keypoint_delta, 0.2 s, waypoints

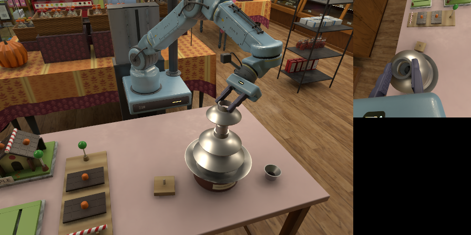R 128 372 597, -70 58 -43, -53 0 85, 39. Base. Camera 676, 0 59 81, 100 0 0

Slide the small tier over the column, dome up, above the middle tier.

R500530500479500533521500467 B500499500
